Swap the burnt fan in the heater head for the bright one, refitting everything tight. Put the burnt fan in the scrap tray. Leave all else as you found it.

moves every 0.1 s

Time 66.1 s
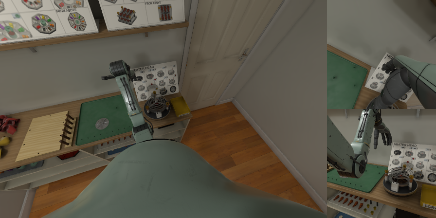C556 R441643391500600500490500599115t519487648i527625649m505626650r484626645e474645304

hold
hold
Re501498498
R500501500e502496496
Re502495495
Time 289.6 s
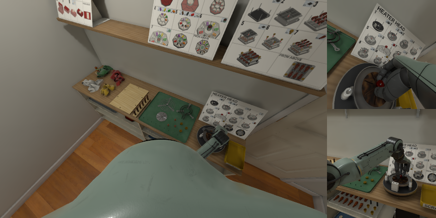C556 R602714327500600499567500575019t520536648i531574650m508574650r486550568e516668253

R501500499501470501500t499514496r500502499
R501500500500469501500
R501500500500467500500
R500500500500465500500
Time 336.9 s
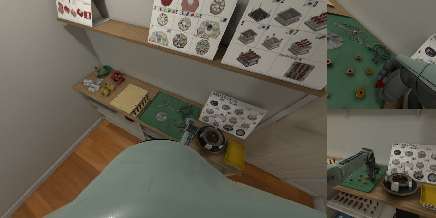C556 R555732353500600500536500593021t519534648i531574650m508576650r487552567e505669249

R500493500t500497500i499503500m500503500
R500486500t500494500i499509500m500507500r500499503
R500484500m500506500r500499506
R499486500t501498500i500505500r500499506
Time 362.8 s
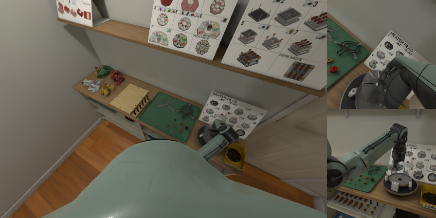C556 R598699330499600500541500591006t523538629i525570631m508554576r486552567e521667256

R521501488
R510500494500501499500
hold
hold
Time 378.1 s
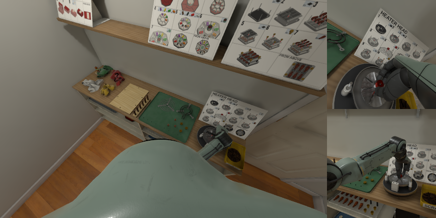C556 R603713327499600501568500573018t520537648i531574650m508573650r487551567e517668253

R500501500499529499500
R500501501499529500500
R500501500500529500500
R500501500500529500500
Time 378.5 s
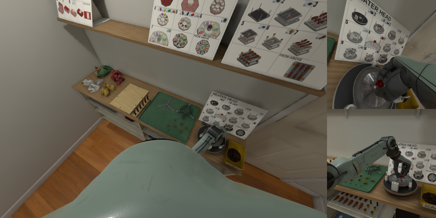C556 R603713327500600501593500537018t519537648i531574650m509573650r487551567e513668254

R500501500499529500500
R500501501499531500500
R500501501499533500500
R500501500500535500500
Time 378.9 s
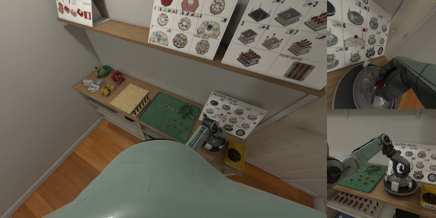C556 R603713327500600500599500489018t519537648i531574650m509573650r487551567e516667260

R500501500500536500500
R500501500499536501500
R500501500499536501500
R500501500499531501500
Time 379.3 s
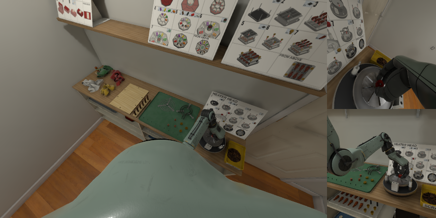C556 R602713327501600500580499439018t519537648i531574650m509573650r487551567e523663271

R500501500499523501500
R500501500500513501500t503513497i498494498m499495499
hold
hold
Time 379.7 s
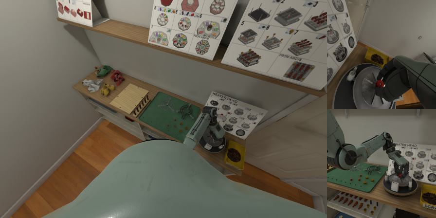C556 R602713327501600500569500427018t520537649i530575650m508573650r487551567e527660277

Rt501510497i499496498m500497498
R500501500500498501500t500503499i500498499m500499499
R500501500500490500500t499500500i501500500m500501500
R501501500500481500500t499499500i500500501
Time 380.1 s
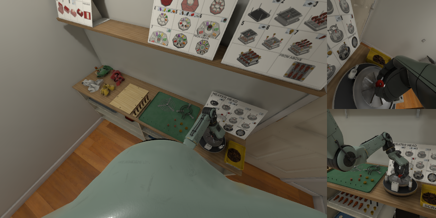C556 R602714327500600500576500435020t520535649i531575650m507574650r487551567e526661276

R500500500500472500500t499499500i500501500m500501500
R500500500500466500500m500501500
R500500500501464499500t500497500i500503500m500503500
R500500500501464499500t500495500i500505500m501508500r500499503
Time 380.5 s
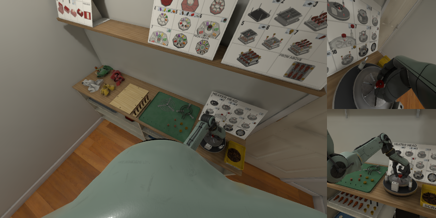C556 R602714327500600500598500480025t520533649i531577650m507576650r487551567e519666265

R500500499501465500500t500495500r500497507
R500499500501466500500t500498500i500503500m500504500r500497508
R500499500501468499500t500501500r500499507
R500500500501470499500m500499500r500500505
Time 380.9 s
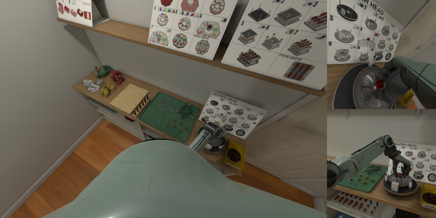C556 R603713327500600500595500530033t520530649i531581650m508582650r487548577e514668256

R500501500501471500500r500500504
R500500500500471500500
R500500500500472500500
R500500500501472501500
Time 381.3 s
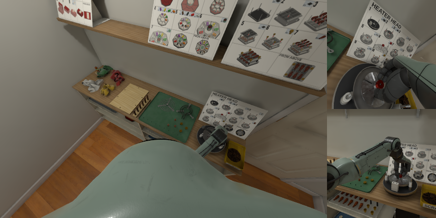C556 R603714327501600499574500568032t520531649i531581650m508581650r487548580e514668253

R500500500501471501500
R500500500500470500500
R500499500500469500500
R500500500500467501500
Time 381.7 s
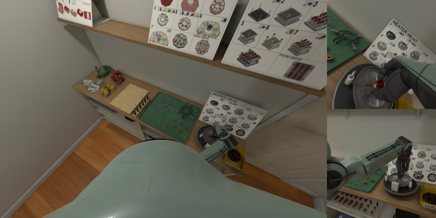C556 R602713327501600500535500594032t520531649i531581650m508581650r487548580e521667254

R500500500500465501500
R501500500500464501500
R501499500500464501500
R500499500499463501500
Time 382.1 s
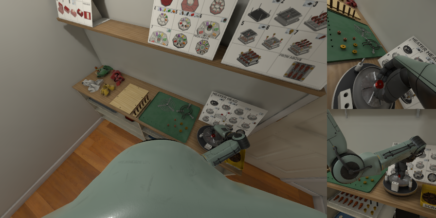C556 R603713327501600501481500598032t520531649i531581650m508581650r487548580e534663259

R499500499499463501500
R500500500499464501500
R500499500499470501500
R500499500499477501500
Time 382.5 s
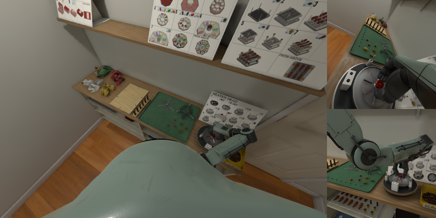C556 R602713327501600500437500578032t520531649i531581650m508581650r487548580e548655266

R499499500499487501500
hold
hold
R500500500500500500500
